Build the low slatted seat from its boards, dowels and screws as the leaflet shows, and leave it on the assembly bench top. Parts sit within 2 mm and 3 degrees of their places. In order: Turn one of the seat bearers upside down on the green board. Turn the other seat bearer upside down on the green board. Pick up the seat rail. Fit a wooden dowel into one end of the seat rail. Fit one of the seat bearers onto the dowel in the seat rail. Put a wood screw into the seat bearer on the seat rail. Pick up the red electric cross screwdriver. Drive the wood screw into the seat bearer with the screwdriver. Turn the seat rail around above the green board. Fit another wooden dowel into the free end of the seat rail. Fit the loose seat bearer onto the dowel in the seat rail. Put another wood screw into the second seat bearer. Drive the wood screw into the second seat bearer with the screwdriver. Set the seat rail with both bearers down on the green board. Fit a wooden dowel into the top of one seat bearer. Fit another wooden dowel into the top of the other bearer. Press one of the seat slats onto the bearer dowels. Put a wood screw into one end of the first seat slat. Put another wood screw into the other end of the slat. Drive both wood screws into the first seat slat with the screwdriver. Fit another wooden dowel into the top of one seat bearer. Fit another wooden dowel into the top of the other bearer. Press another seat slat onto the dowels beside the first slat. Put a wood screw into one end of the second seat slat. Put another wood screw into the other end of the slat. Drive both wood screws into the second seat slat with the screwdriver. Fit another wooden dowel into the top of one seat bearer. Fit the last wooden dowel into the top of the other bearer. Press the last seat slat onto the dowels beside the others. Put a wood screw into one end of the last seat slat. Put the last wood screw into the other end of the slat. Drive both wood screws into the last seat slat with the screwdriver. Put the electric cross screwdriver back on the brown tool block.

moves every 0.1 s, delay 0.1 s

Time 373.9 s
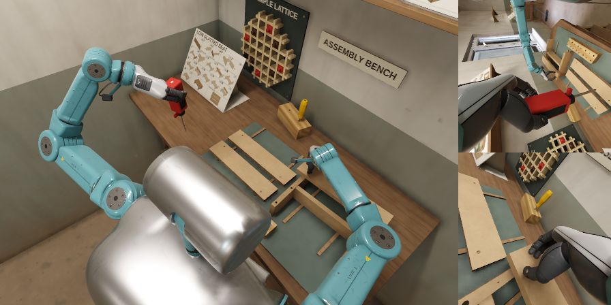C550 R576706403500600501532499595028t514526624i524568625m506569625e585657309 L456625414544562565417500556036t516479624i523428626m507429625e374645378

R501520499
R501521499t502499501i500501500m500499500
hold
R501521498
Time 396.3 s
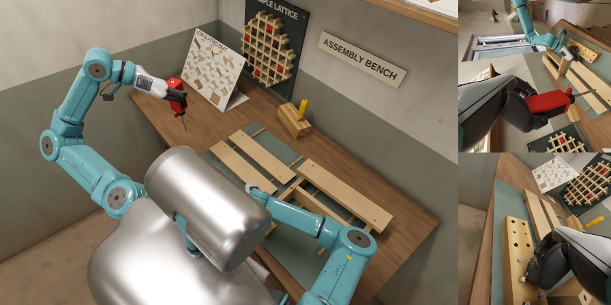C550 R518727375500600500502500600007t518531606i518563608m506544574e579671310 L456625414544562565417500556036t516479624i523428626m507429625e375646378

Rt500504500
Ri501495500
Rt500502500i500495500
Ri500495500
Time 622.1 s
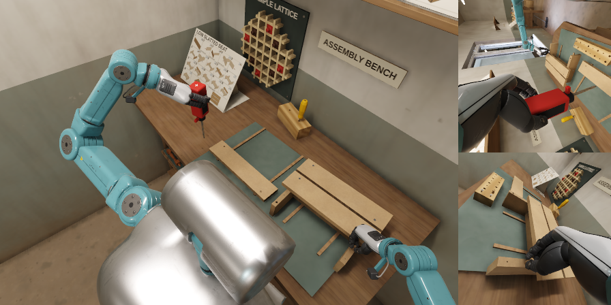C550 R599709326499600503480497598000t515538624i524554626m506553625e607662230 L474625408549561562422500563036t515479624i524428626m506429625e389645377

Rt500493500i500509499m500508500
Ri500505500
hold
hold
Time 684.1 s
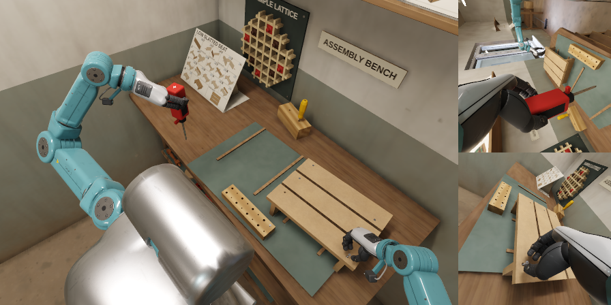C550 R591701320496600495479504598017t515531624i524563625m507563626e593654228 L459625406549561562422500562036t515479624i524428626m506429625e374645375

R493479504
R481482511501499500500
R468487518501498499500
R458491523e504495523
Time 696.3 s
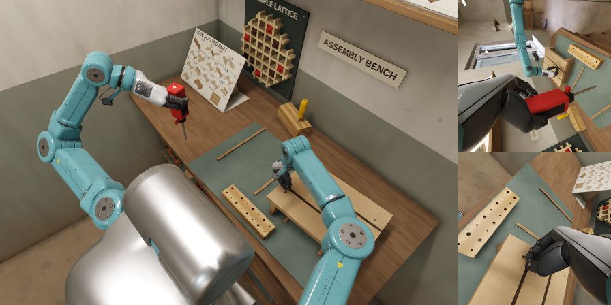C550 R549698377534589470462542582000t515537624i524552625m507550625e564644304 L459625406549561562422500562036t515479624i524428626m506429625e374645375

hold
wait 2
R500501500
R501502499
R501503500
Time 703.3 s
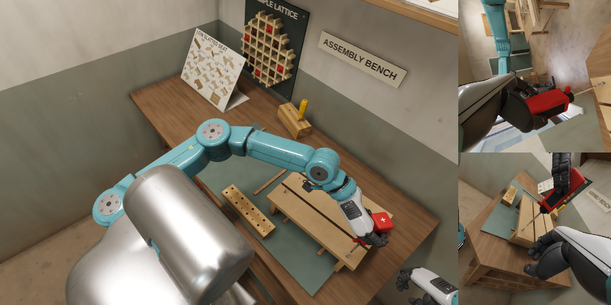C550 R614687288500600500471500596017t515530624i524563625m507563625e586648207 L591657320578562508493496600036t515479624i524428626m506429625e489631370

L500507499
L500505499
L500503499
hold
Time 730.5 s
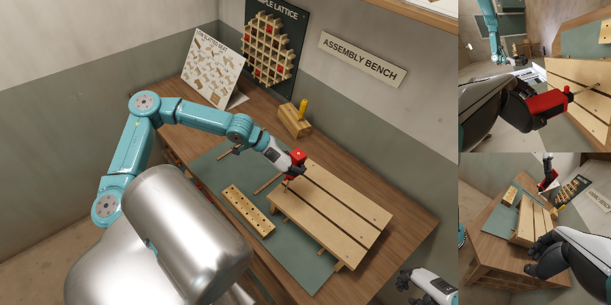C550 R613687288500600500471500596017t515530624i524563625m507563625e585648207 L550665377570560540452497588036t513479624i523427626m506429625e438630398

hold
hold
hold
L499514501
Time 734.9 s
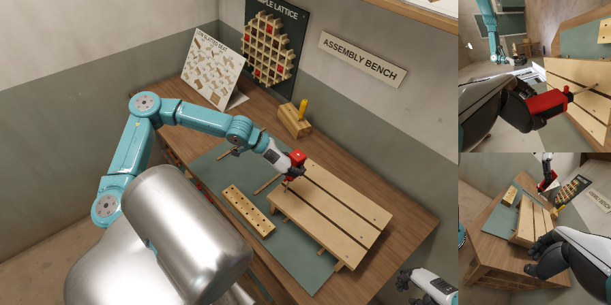C550 R613687288500600500471500596017t515530624i524563625m507563625e585648207 L550667378570559540452497588036t513479624i522427626m505429625e438631398

L499517501
hold
hold
hold
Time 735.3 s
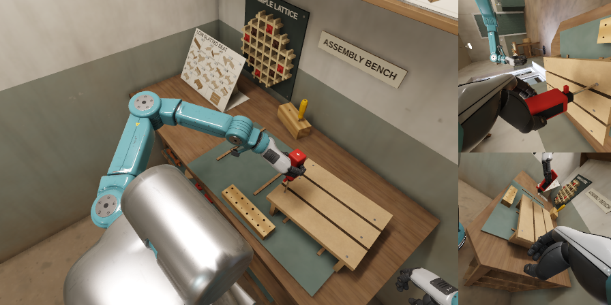C550 R613687288500600500471500596017t515530624i524563625m507563625e585648207 L550667378570559541452497588036t513479624i522427626m505429625e438631398

L499516500
hold
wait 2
L500517500
hold
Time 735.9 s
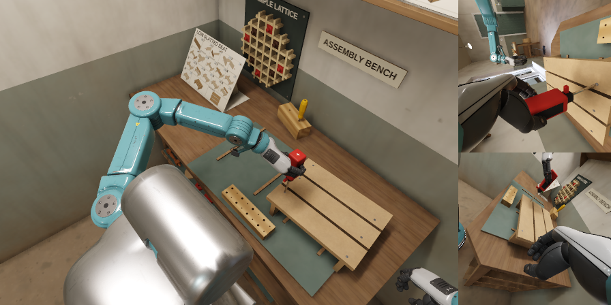C550 R613687288500600500471500596017t515530624i524563625m507563625e585648207 L550667378570559541452497588036t513479624i522427626m505429625e438631398

hold
hold
hold
L498511500
L497506499
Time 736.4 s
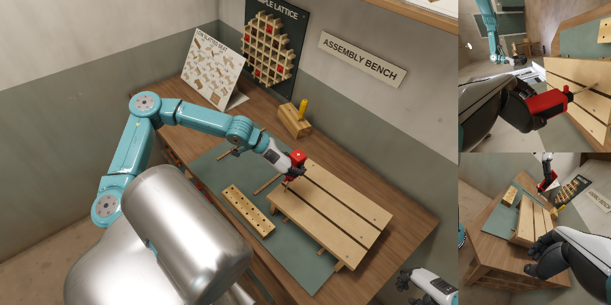C550 R613687288500600500471500596017t515530624i524563625m507563625e585648207 L550667378570559541452497588036t513479623i522427626m505429625e438631398

L498501499
R498500502 L499497500
R489498506500503500500 L500492500e501494498
R478496511500506500500 L498487500
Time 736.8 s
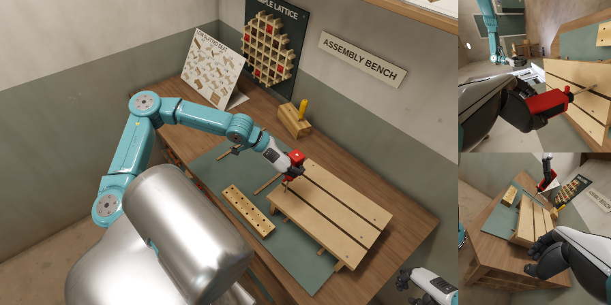C550 R613687289500600500471500596017t515530624i524563625m507563625e585648207 L549666378568561540453496588036t515479624i523427626m506429625e438630398

R468494515500508500500 L491479502500498500500
R463493518500509500500 L481475505500496500500
R462493519500510500500 L471471508499494499500
R463494518500510501500 L464469510499492500500
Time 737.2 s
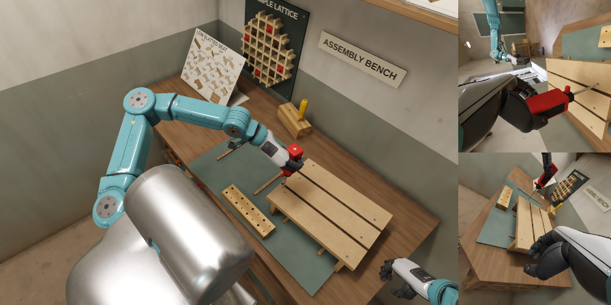C550 R602685294500600500482500598017t515530624i524563625m507563625e585648205 L546659379567562541451496587036t515479624i524427626m506429625e434627398

R467495516501509501500 L458468512498491501500
R473495513501507500500 L454469513498492501500e457493492
R484497508 L451472515497492502500
L449475515497491502500
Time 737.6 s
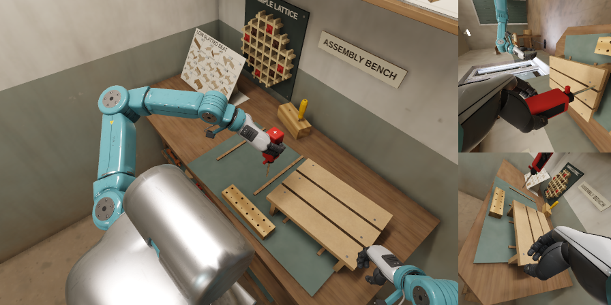C550 R588683301500600500494500600017t515530624i524563625m507563625e585647207 L529646384562563547441498581036t515479624i524427626m506429625e417624396

L447480514498491503500
L446482513499491503500
L445485512499490502500
L444488511499489502500
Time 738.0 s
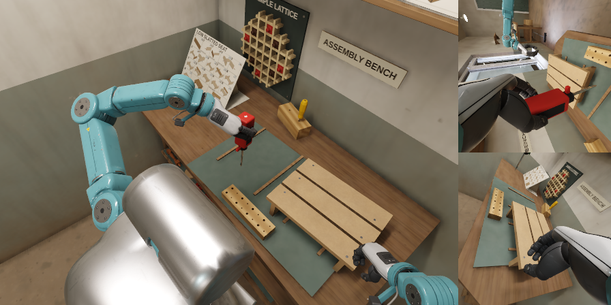C550 R586682302500600500495500600017t515530624i524563625m507563625e586647207 L506637390554566553431498573036t515479624i524427626m506429625e399627391

L443491509500489502500
L442494506500488502500
L442496503502487501500
L444498501503486500500
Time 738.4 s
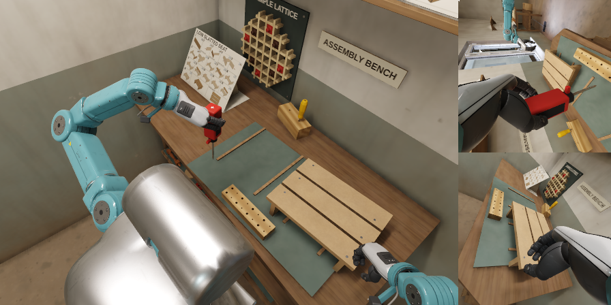C550 R586682302500600500495500600017t515530624i524563625m507563625e586647207 L482633394544567560421497561036t515479624i524427626m506429625e384636383

L448501499503486499500
L453503497503487499500e482530481
Re500500499 L460503496504488499500
L468503496503490499500
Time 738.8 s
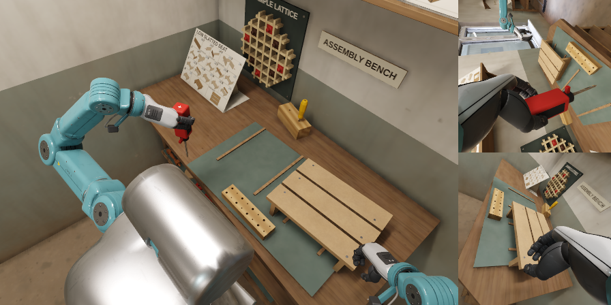C550 R586682302500600500495500600017t515530624i524563625m507563625e586647207 L460634394532563570411496545036t515479624i524427626m506429625e373649374

L481501497502494499500
hold
hold
hold
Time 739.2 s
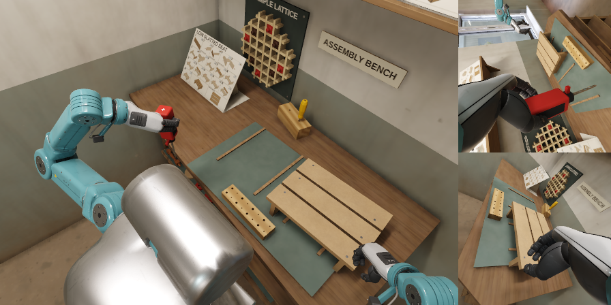C550 R586682302500600500495500600017t515530624i524563625m507563625e586647207 L451634393527560575407496536036t515479624i524427626m506429625e370655369

L499499499
B500502497
L500499500500499500500 B500508490
B499517479
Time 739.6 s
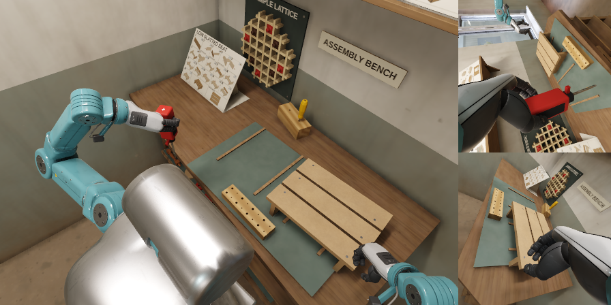C550 R586682301500600500496500600017t515530624i524563625m507563625e584647207 L451634393527560575407496537036t515479624i524427626m506429625e370654372

B499526467
B499534456
B500541447
B500547439
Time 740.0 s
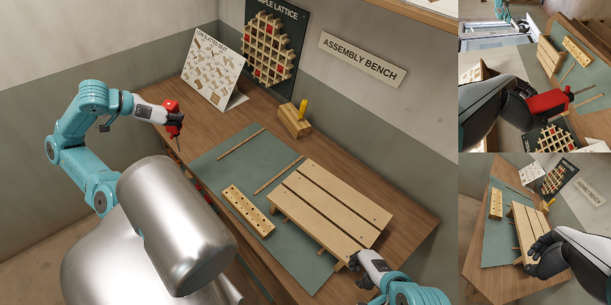C550 R581682297500600501505499600017t515530624i524563625m507563625e571647203 L455634400533560573410496544036t515479624i524427626m506429625e372654385

B500552432
B501556427
B501559424
B501560423
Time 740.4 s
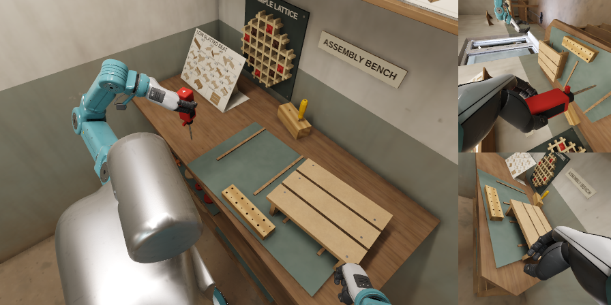C550 R567682289500600501525499597017t515530624i524563625m507563625e539647199 L465634415547561565421496561036t515479624i524427626m506429625e380654417

B501560423
R500500500 B501558425
B501555428
B501551434
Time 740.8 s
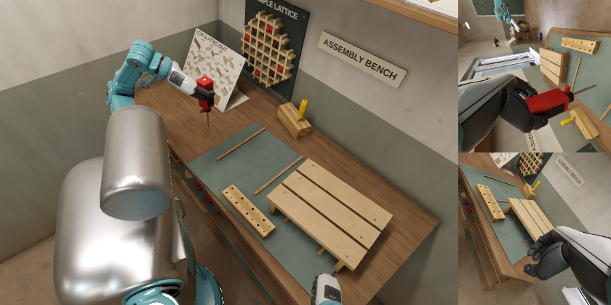C550 R550682283501600500546499589017t515530624i524563625m507563625e502647202 L480634430560561552437496578036t515479624i524427626m506429625e398654452

B500545441
B500539449
B500532458
B499524469
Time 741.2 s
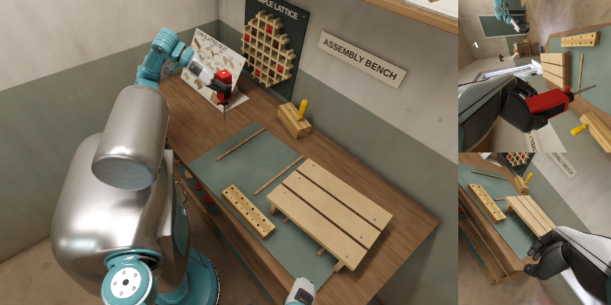C550 R537682282501600500562500579017t515530624i524563625m507563625e474647211 L494634439569561540453496588036t515479624i524427626m506429625e418654475

B499515480
hold
hold
hold
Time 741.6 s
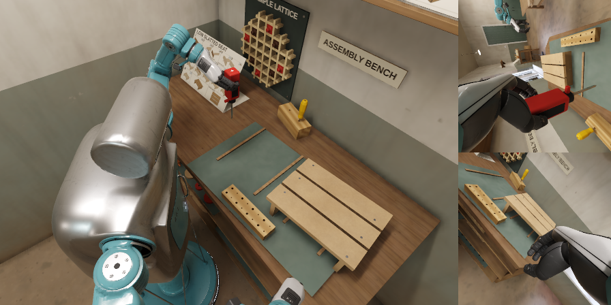C550 R532682282501600500567500574017t515530624i524563625m507563625e464647215 L500634442571561535459496591036t515479624i524427626m506429625e426654482

hold
hold
hold
hold
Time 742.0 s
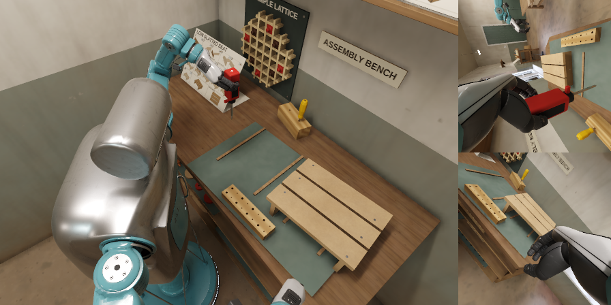C550 R532682282500600500567500574017t515530624i524563625m507563625e465647215 L500634441571561535458496591036t515479624i524427626m506429625e426654482

L512500510499501501500
L524500522498502503500
L535502533498503504500
L542503537499503503500
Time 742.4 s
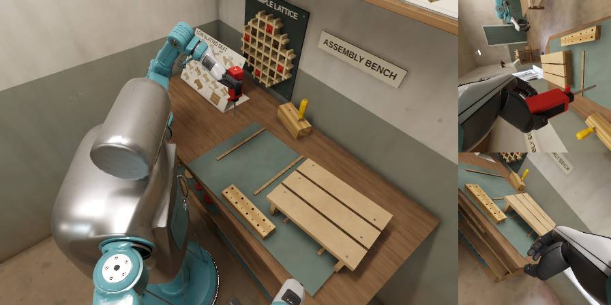C550 R532682282500600500567500574017t515530624i524563625m507563625e465647215 L504635446571563533460496592036t515479624i524427626m506429625e426653482

L546505540499503502500
L548507542499503502500
L549509543
L549511542
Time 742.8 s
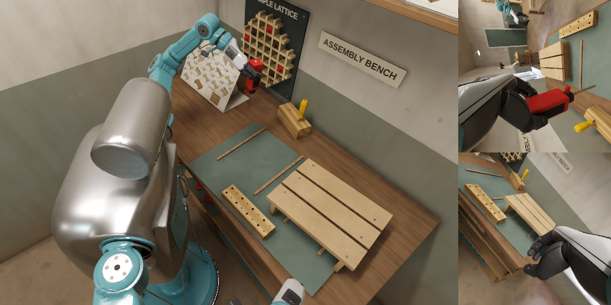C550 R532682282500600500567500574017t515530624i524563625m507563625e465647215 L523637462569567528465497594036t515479624i524427626m506429625e432648483

L548514540501500498500
L548517540502500497500
L547520539502500497500
L547522538502499497500
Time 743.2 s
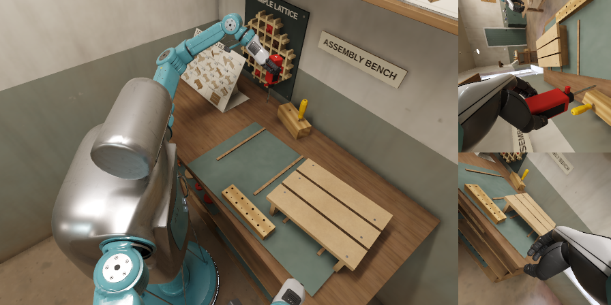C550 R532682282500600500567500574017t515530624i524563625m507563625e465647215 L543644479570566528466497594036t515479624i524427626m506429625e442642483

L545526536502498497500e535489492
L542529533502497496500e536493492
L536529529e535497489
L530531523501497498500
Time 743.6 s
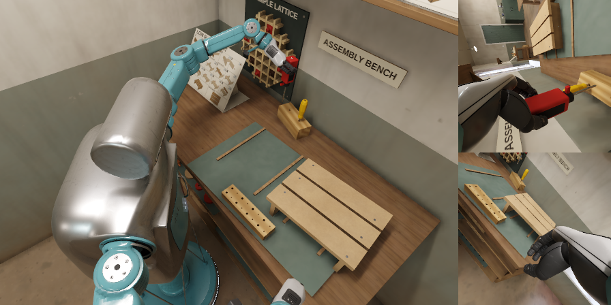C550 R532682282500600500567500574017t515530624i524563625m507563625e465647215 L562655495572563530464496593036t515479624i524428626m506429625e457638480

L523529517501497498500
L516526511
L508521506
L503517502
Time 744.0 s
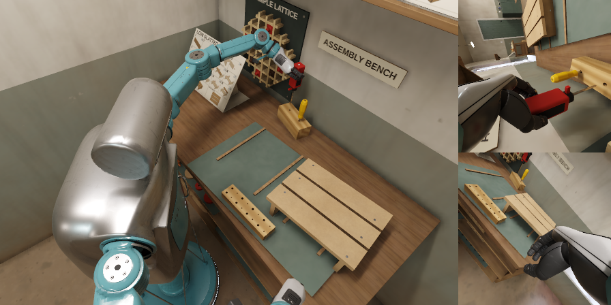C550 R532682282500600500567500574017t515530624i524563625m507563625e465647215 L572667503572561533461496592036t515479624i524428626m506429625e469641476

L500510500
hold
hold
hold
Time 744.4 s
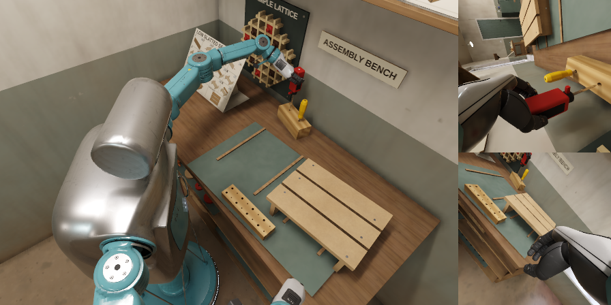C550 R532682282500600500567500574017t515530624i524563625m507563625e465647215 L573672504572561533461496592036t515479624i524428626m506429625e470643476

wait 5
L500498499
hold
hold
hold
L500502501
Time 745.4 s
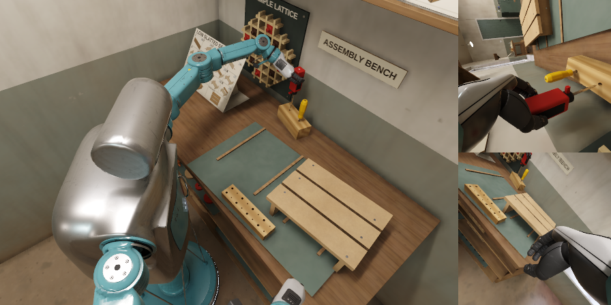C550 R532682282500600500567500574017t515530624i524563625m507563625e465647215 L573672503572561533461496592036t515479624i524428626m506429625e470643476

L500506502
L501507502
L501505501
L500502500
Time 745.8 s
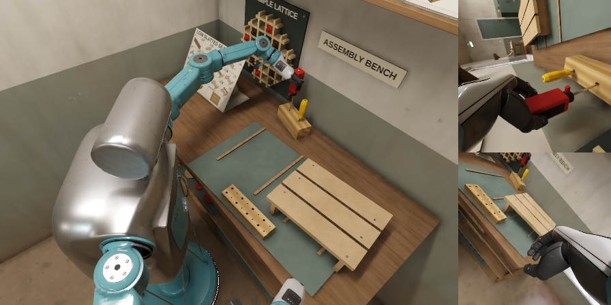C550 R532682282500600500567500574017t515530624i524563625m507563625e465647215 L573675504572561533461496592036t515479624i524428626m506429625e471644476

hold
hold
hold
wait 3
L501502499
